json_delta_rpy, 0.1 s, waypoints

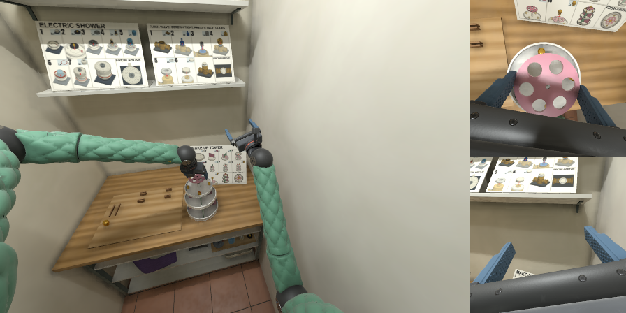R 817 46 1395, 85 48 24, 42 -87 26, 110. L 767 271 1110, 34 -2 -94, -1 -100 1, 94. Base. Camera 153 11 1714, 80 7 -59, 8 -100 0

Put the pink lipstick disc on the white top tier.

{"right": {"position": {"x": -0.8, "y": 1.7, "z": -0.2}, "rotation": {"roll": -0.1, "pitch": 0.0, "yaw": 0.0}}, "left": {"position": {"x": 0.7, "y": -1.1, "z": -9.4}, "rotation": {"roll": -0.2, "pitch": -0.1, "yaw": 0.0}, "grip": 0.77}, "base": {"forward": 0.1, "left": 0.0, "turn_left": 0.0}}
